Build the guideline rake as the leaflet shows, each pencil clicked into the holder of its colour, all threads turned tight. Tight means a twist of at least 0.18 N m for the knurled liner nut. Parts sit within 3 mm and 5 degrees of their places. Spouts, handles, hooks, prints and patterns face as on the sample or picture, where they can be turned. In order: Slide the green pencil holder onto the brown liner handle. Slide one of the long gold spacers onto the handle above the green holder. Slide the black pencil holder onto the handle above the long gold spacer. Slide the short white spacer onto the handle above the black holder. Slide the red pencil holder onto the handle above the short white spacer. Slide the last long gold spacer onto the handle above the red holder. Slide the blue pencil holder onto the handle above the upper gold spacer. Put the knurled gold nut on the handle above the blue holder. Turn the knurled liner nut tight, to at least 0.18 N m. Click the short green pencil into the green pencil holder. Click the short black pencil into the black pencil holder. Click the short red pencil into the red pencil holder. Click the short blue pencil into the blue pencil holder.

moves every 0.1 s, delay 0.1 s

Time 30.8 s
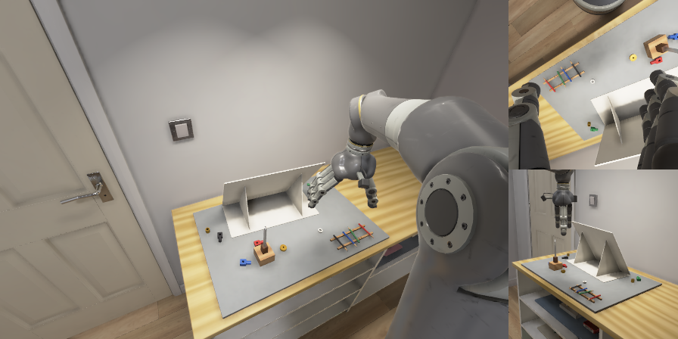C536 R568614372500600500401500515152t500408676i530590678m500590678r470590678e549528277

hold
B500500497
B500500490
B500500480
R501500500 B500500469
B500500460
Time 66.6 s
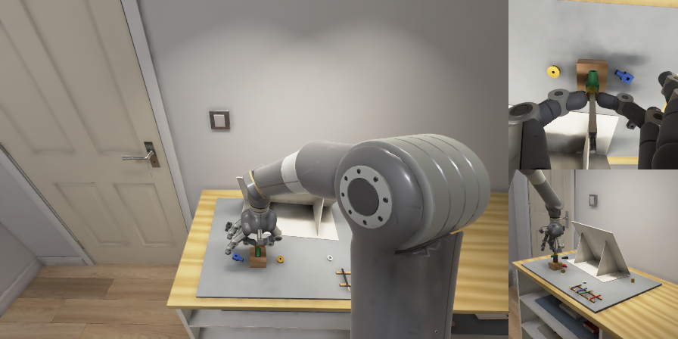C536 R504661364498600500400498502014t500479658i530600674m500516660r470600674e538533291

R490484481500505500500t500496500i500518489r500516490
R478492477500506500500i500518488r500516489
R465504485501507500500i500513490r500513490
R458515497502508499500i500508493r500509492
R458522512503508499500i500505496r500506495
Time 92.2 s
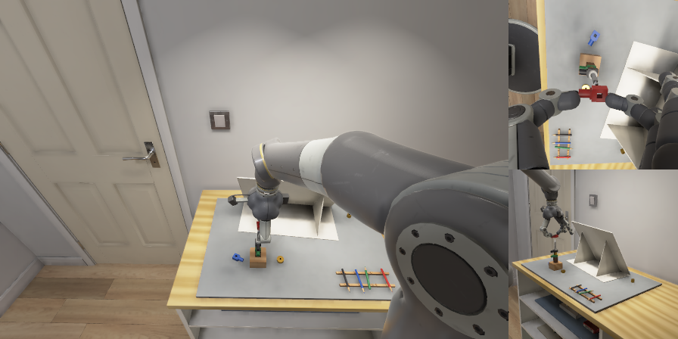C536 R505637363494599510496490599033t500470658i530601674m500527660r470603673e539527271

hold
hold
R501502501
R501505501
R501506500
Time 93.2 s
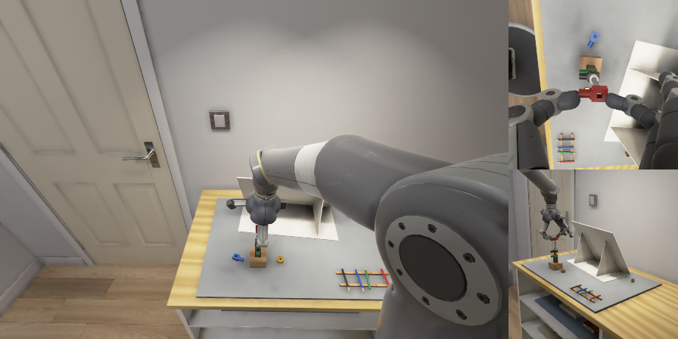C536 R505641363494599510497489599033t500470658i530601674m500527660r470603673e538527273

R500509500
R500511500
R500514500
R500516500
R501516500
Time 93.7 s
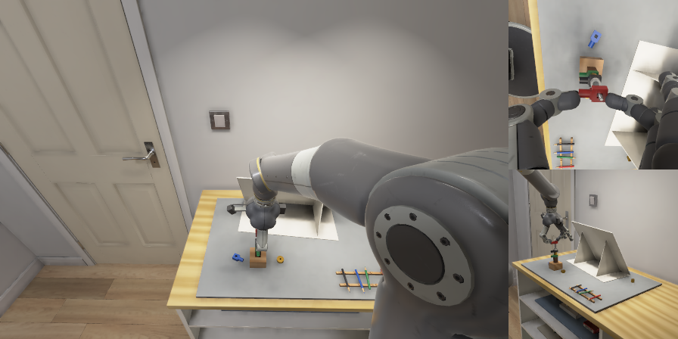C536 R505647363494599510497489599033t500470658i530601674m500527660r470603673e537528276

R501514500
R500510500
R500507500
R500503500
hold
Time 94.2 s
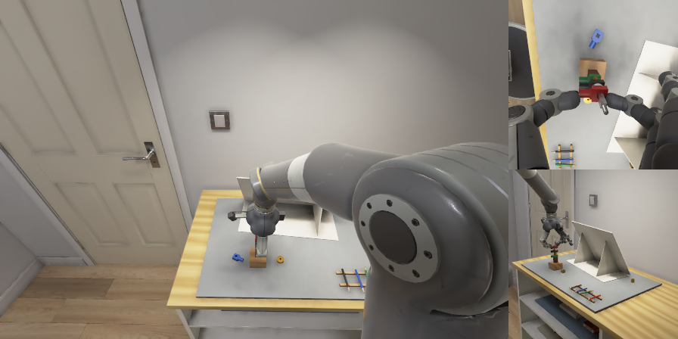C536 R505653363494599510497489599033t500470658i530601674m500527660r470603673e537529279

hold
R500501500t500501500m500497499
Rt500499500m500499500
Rt500498500m500502500
Rt500497500m500503500
R500497500t500496500m500505500
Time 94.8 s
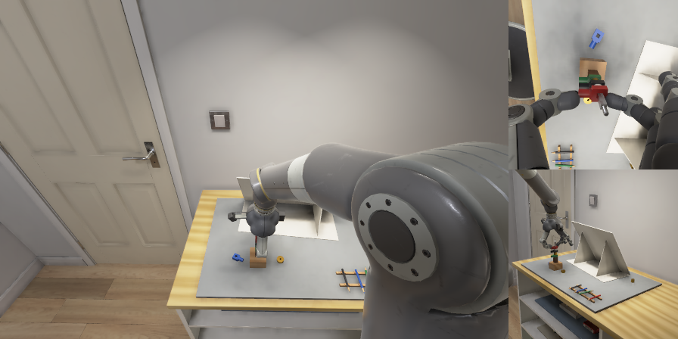C536 R505653363494599510497489599035t500469658i530601674m500527660r470603673e536529279

R500491500
R500482500t500498500i500512493r500511493
R500475500i500516490r500515490
R500472500i500515490r500515490
R500475500i500511491r500512491
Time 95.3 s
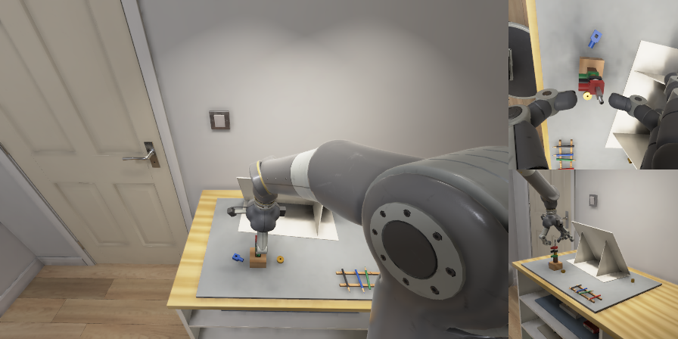C536 R505645363494599511497489599042t500466657i530613667m500532660r470614666e538527273

R500485500i500509492r500508493
R500495500i500507494
Rr500503497
Rr500505496
R502500500500501500500t500506500m500496500r500504496
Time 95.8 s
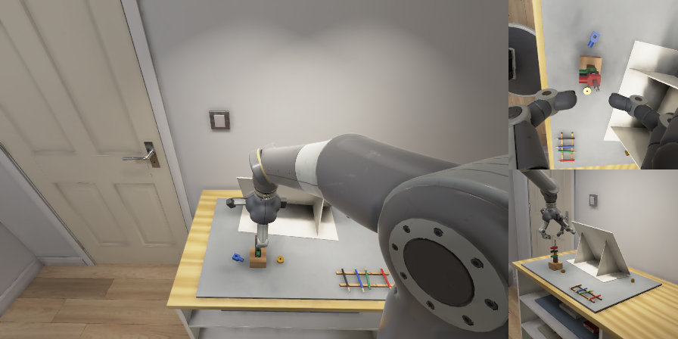C536 R505639363494599510497489599043t500466658i530624657m500532660r470621660e539527272

R511496500500506500500m500495500
R522493499500511500500m500495500
R534493498500516500500t500504500m500495500
R543495498500520500500m500495500
R549496499500522500500t500503500
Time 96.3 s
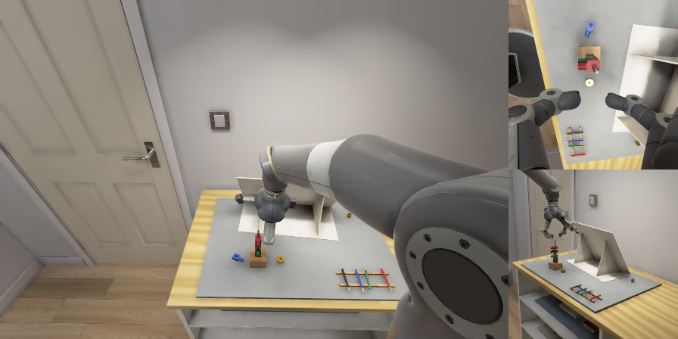C536 R516637362496599512516489598030t500472658i530624657m500525660r470624657e541526267

R553497499500524500500t500503500
R554499499500525500500t500500499m500498499r500500501
R554500500500525500500t500503498i500495504m500492497r500496504
R554500501500525499500t500500499i500500499m500498500r500500501
R554501502499525499500t500503499i500497503m500496498r500496503
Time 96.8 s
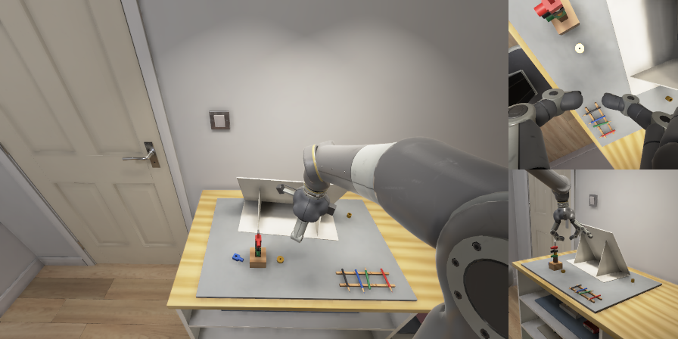C536 R546636362500599513559489580021t500475657i530622659m500519658r470623658e545526264

R554502504499524499500t500501501i500503498m500504502r500502498
R554503505500524499500r500503497
R554504506500525499500t500500501r500505496
R553506508500525499500r500505496
R553508511500524499500r500503497
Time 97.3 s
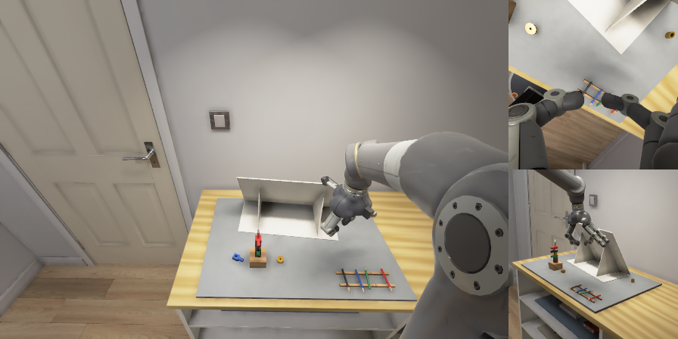C536 R576637365506599510589490544023t500476658i530625657m500522660r470623659e548527274

R551509514501524499500
R550512517500525500500r500502498
R548515521499525500500
R543519527499524501500e510522548
R538521532500524501500
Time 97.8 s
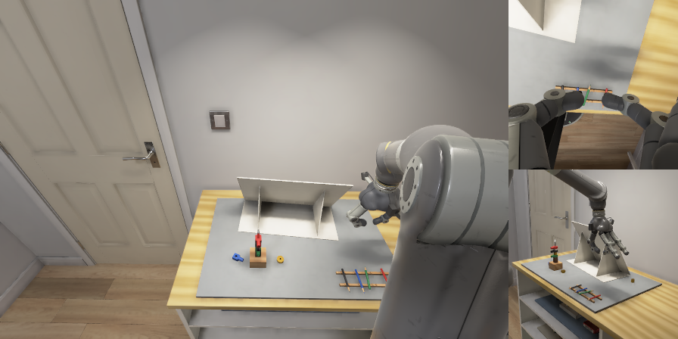C536 R603644374509599504600491498023t500475658i530625657m500522660r470623659e553536296

R531523537500525501500
R523526541500525501500
R514528544500524501500
R505528546501524502500
R496528547501524502500
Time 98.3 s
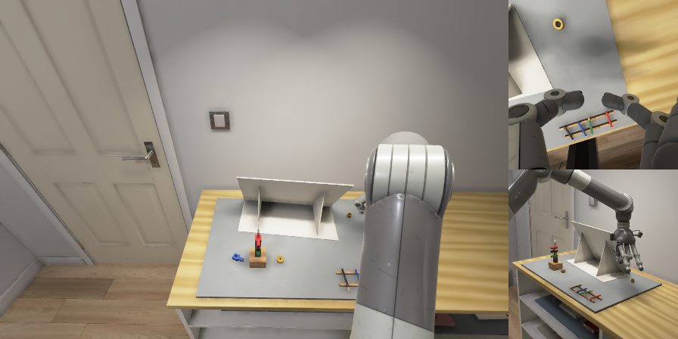C536 R617658395506600499588494453023t500475658i530625657m500522660r470623659e560556323

R491528546501524502500
R487527541502521501500
R486525532502517501500
R489522522502509501500
R493519514
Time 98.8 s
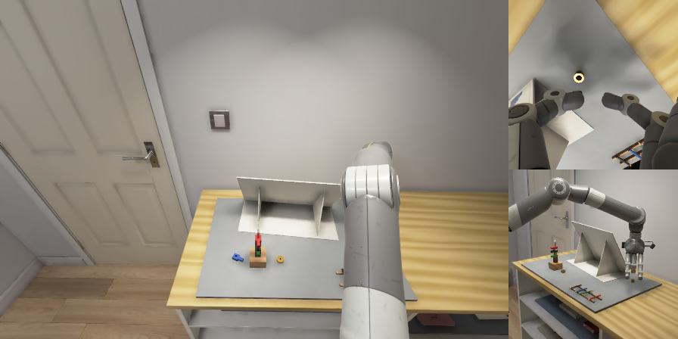C536 R612673416502600497563497423023t500475658i530625657m500522660r470623659e561577338

R497511506501500501500
hold
hold
hold
hold
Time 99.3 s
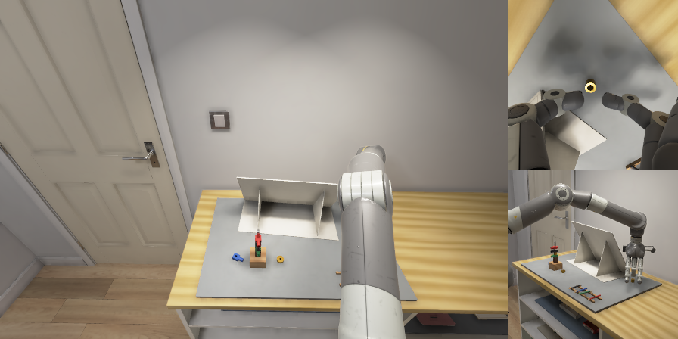C536 R611677419501600498563498422023t500475658i530625657m500522660r470623659e562579339

hold
R499499500
hold
hold
R500500500
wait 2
R500505500
R500510500
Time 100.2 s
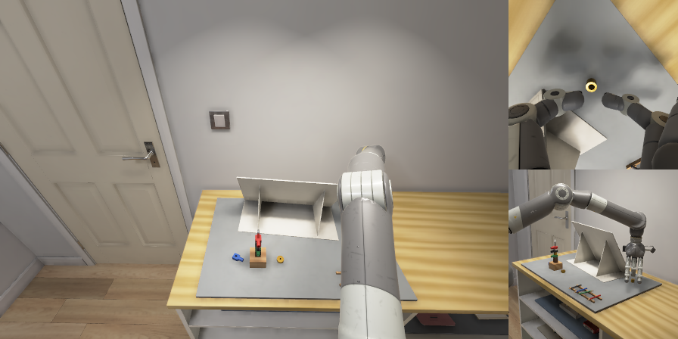C536 R610677419501600499563498422023t500475658i530625657m500522660r470623659e561579339

R500513500
R500512500
R500510500
R500508500
hold
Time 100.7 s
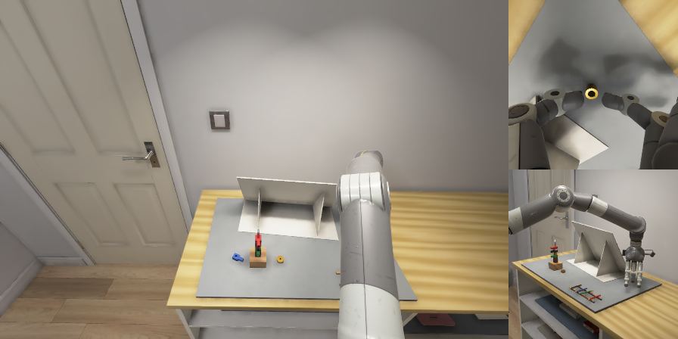C536 R610683419501600498563498422023t500475658i530625657m500522660r470623659e562582340

R500501500
hold
hold
R500501500t500505500m500495500r500502498
hold
R500501499t500505500m500495500
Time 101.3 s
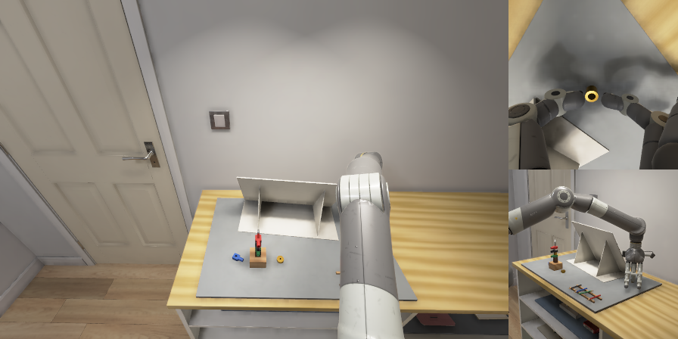C536 R610684419501600499563498422017t500478658i530625657m500519660r470623659e562582340

Rt500504500m500495500
Rt500503500m500495500
Rt500503500m500495500
Rt500500499m500498499r500502498
Rt500502498i500497503m500495497r500499501
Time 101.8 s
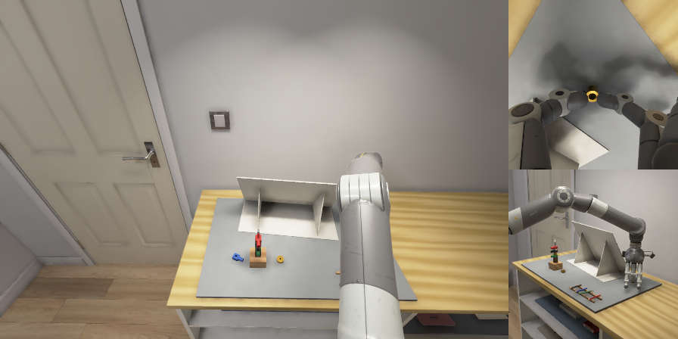C536 R610684419501600499563498422011t500481659i530625657m500515661r470622659e562582340

R500498500i500493506r500495504
R500494500t500504498i500491508m500494497r500493505
R500490500i500492506r500493505
R500488500i500493505r500492506
R500486501i500496503r500492505
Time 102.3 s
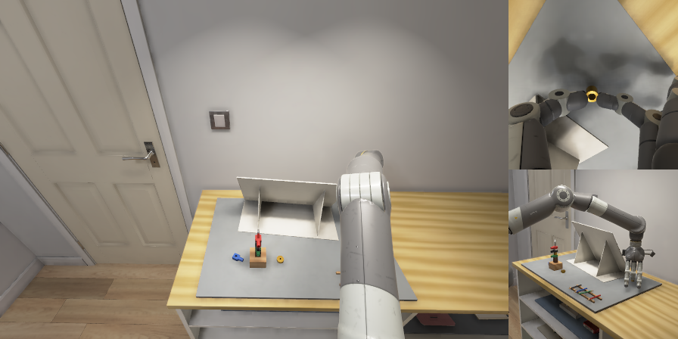C536 R610680419501600499563498422010t500481658i530611668m500514660r470613666e561580339

R500486500r500492505
R500491500
Rr500495503
hold
hold
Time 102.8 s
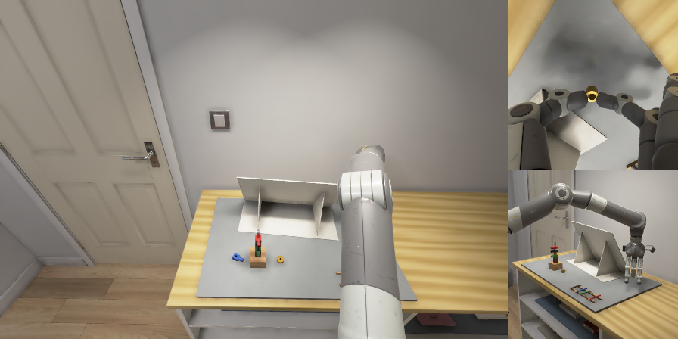C536 R610676419501600498563498422010t500481658i530610669m500514660r470603672e561579338

R502493491i500501499r500497501
R504486481
R505481469
R504481460
R501481454
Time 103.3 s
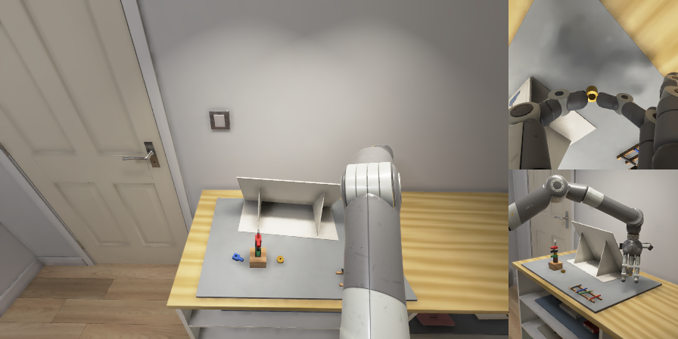C536 R612670407501600499563498422010t500481658i530607671m500514660r470600673e559566331

R496480451
R488479451
R481478454499499500500
R472478460499495500500
R465479466499490500500
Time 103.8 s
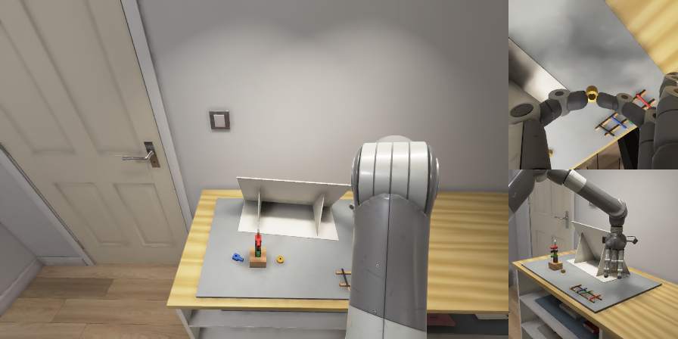C536 R604658382501600500565499424010t500481658i530607671m500514660r470600673e551544311

R458480473498488500500
R454480478498488500500
R451482484499487500500
R449483487499487500500
R448484490499487500500
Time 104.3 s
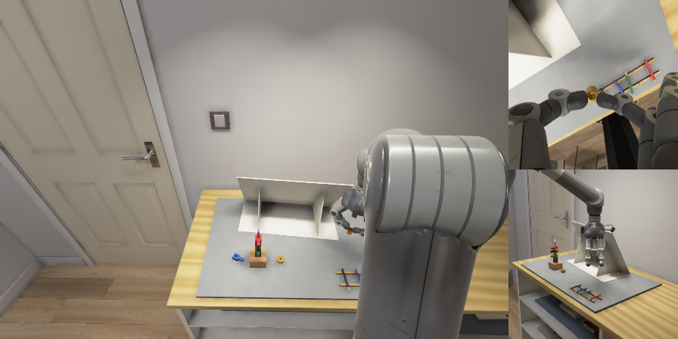C536 R579648370502600500581498442010t500481658i530607671m500514660r470600673e543532290

R447485492499487501500
R447487494499488501500
R448488495499488500500
R447489496499487500500
R446489497500487501500
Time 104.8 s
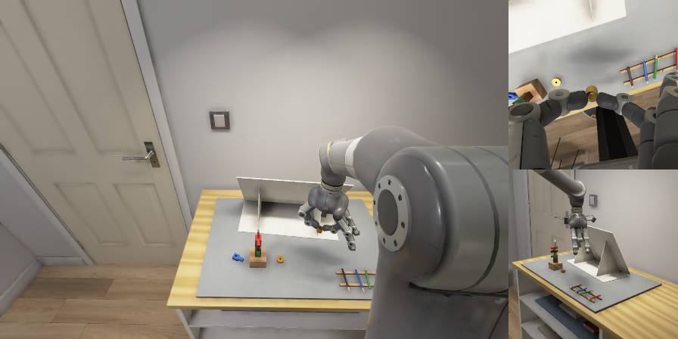C536 R550641366503600500593497463010t500481658i530606671m500514660r470600673e540528278

R446491497500488501500
R447492498500488500500
R447493499499488500500
R447493499499488501500
R452495500500489501500
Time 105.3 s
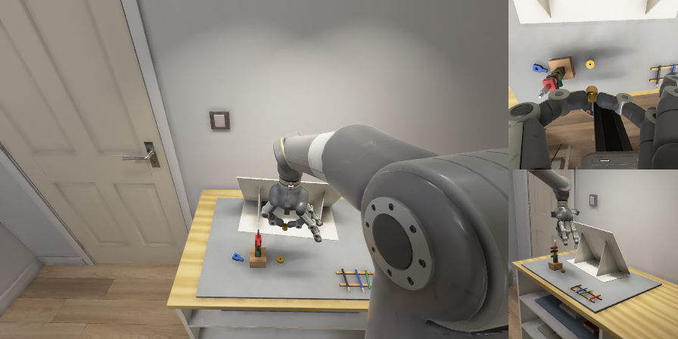C536 R521636365503600500599497485010t500481658i530606671m500514660r470600673e536528276

R458496500500490501500
R468498500500492501500
R477500500500495501500
R488500500
R496500500500499500500
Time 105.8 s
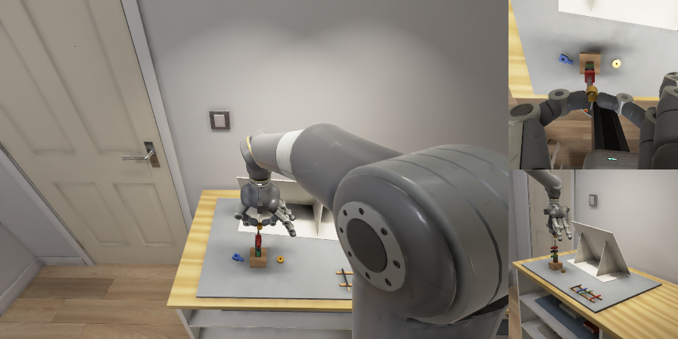C536 R505636365502600500600498498010t500481658i530606671m500514660r470600673e532529278

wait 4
R501499500
hold
R501500500
hold
hold
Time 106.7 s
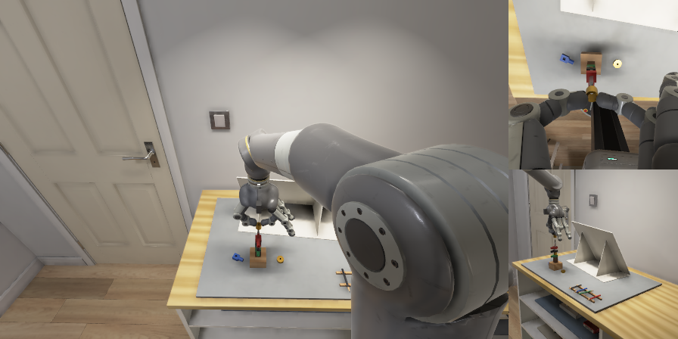C536 R505636365502600500600498498010t500481658i530606671m500514660r470600673e532529278

hold
R500502500
R500505500
R500507500
R500506500m500495498
R500506500
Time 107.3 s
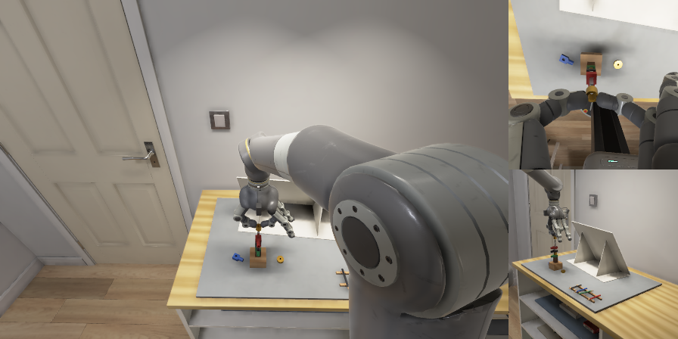C536 R505638365502600500600498498010t500481658i530606671m500514660r470600673e531529279

R500507500
R500508500
R500508500
R500509499
R500511500
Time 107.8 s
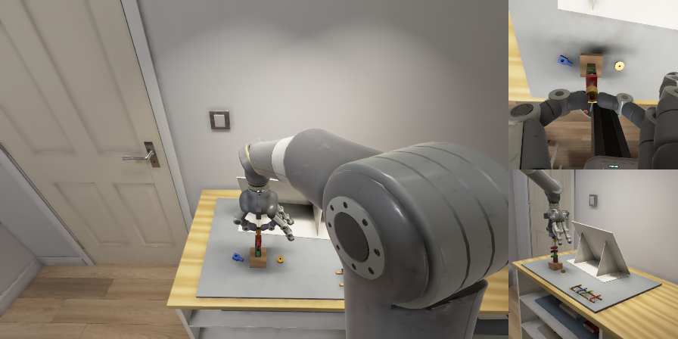C536 R505643365502600500600498498010t500481658i530606671m500515661r470600673e530530280

R500512500501500500500
R500513500
R500510500
R500506500
R501503500
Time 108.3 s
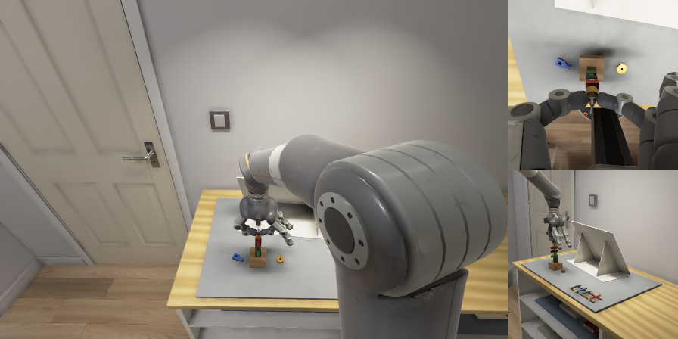C536 R505648365502600501600498498010t500481658i530606671m500515661r470600673e529531282

hold
hold
hold
R500500499t500502499i500502499m500497499
R500501500t500500499i500501500m500499500
R500501500t500498500m500502500
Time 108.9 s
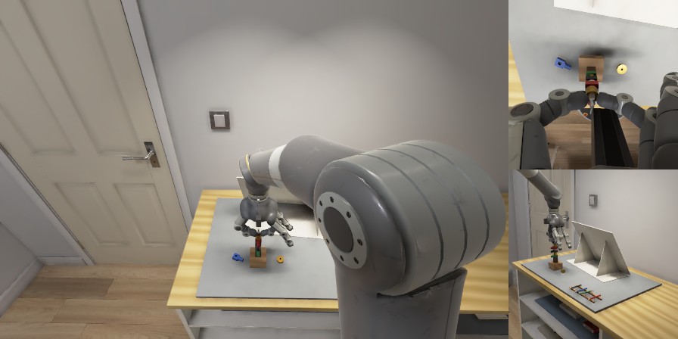C536 R505649365502600501600498498010t500481658i530607671m500515661r470600673e529531282

R500499500500499500500t500497500m500503500
R499490499500495500500t500496500m500505500
R497480499500490500500t500494500i500508495m500508500r500510494
R492471498500486500500t500496500i500512491r500517490
R484469498500483500500i500508494r500518488
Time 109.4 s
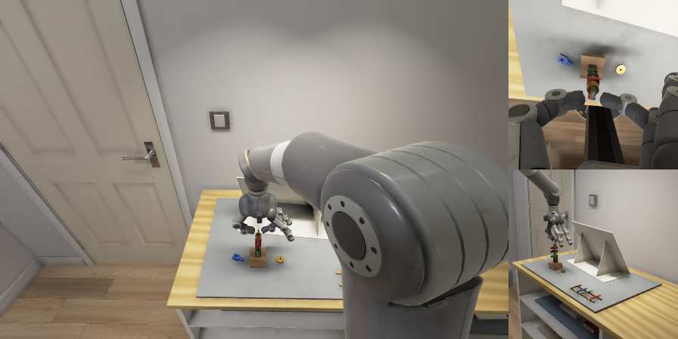C536 R503641365502600502599498512023t500475658i530612668m500522661r470609668e531530279

R471479501499480500500i500510492r500513490
R463495506499478500500i500509493m500500499r500508493
R465517508499477500500r500505496
R475534506500477500500i500504496r500503498
R485543504500478501500
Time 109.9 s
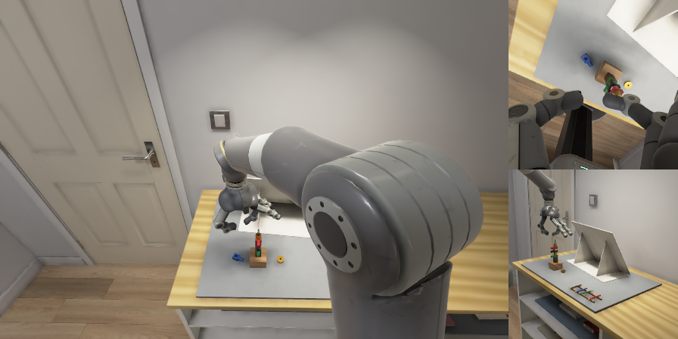C536 R487643367502600501586497551025t500474658i530622659m500523660r470624657e525533285

R491546502500478501500i500503497
R495548502500478501500i500505496
R498548501500478501500
R500543500501480501500i500503497
R500537500501483500500r500500499
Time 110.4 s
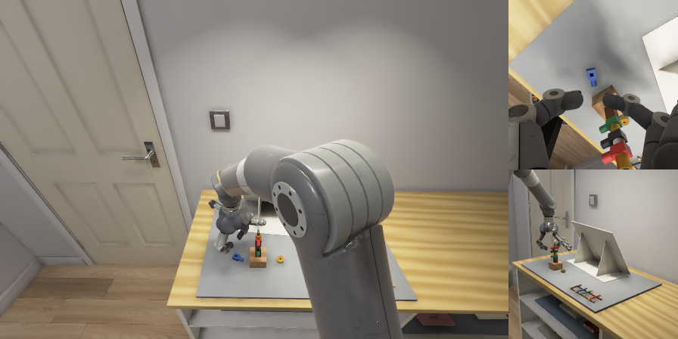C536 R484668368501600501558499582025t500474658i530625657m500523660r470624657e520539297

R500529500501487500500
R501522500500490500500r500501499
R501511499r500503497
Rr500503497
R500499500501500501500r500505496
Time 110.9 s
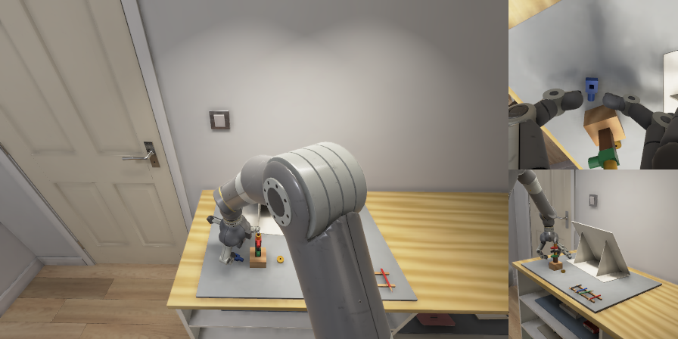C536 R484677368501600501545498589025t500474658i530625657m500523660r470621661e519542302

hold
hold
R500505500
R500510500500499499500r500502498
R500512500
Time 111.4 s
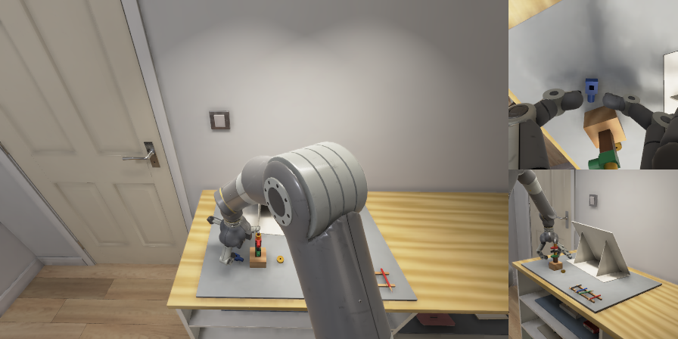C536 R484680368501600502544498590025t500474658i530625657m500523660r470624658e518543303

R500512500
R500511500
R500508501
R500504500r500503497
hold
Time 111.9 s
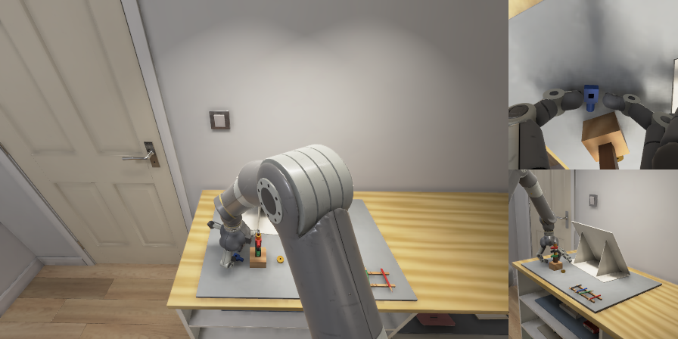C536 R484685368501600502544498590025t500474658i530625657m500523660r470623659e517545306

hold
hold
R500501500t500505500m500496500r500502498
Rm500495500
Rt500505500
Rt500504500m500495500
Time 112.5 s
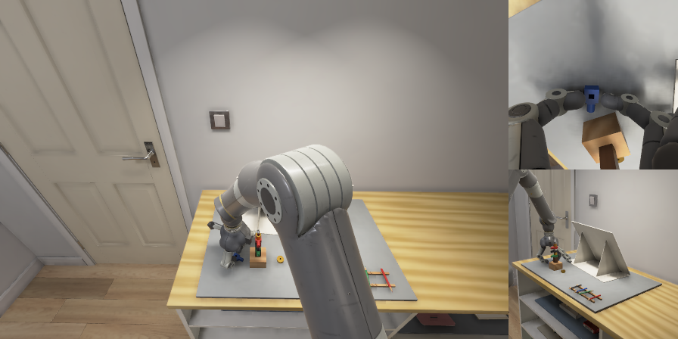C536 R484685368501600502544498590017t500478658i530625657m500519660r470621660e517545306

Rt500503500m500495500
Rt500503499m500495500
Rt500499499m500499500
Rt500501498i500497503m500497498r500501499
R500498500t500502498i500493506m500495497r500497502
R500494500t500504498i500493506m500495497r500494505
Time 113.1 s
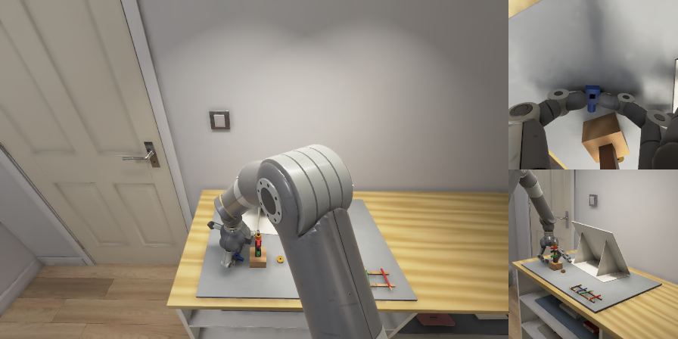C536 R484685368501600502544498590013t500479658i530624658m500516660r470620661e517545306

R500490500i500492506r500495504
R500488500i500492506r500497502
R500487501i500492506r500497502
R500487500i500492505r500497502
R500491500i500493505r500496503
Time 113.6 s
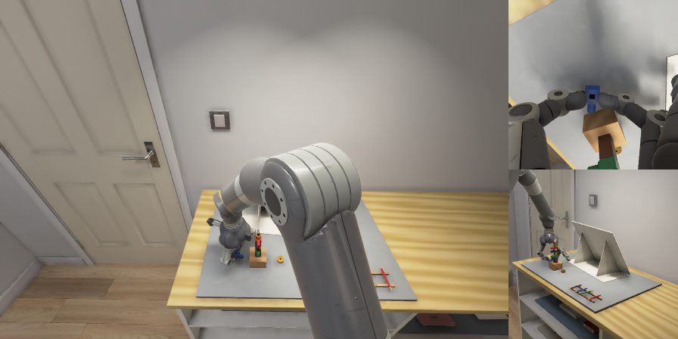C536 R484679368501600502544498590013t500480658i530611668m500516660r470612667e518543302

Ri500494504r500496503
Ri500495503r500498501
Ri500498501r500501499
R501499500500501501500
R501490500500504501500i500499500r500498501
